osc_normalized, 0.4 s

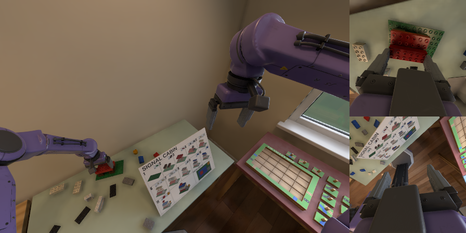R 376 -195 519, 0 0 -100, 0 -100 0, 94. L 513 385 75, 0 0 -100, 16 -99 0, 89. Base. Camera 134 -9 769, 75 -8 -65, -11 -99 0

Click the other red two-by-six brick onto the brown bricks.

[0.000, 0.000, 0.000, 0.000, 0.000, 0.000, -1.00, 0.008, -0.001, -0.048, 0.000, 0.000, 0.000, -0.67, 0.000, 0.000, 0.000]
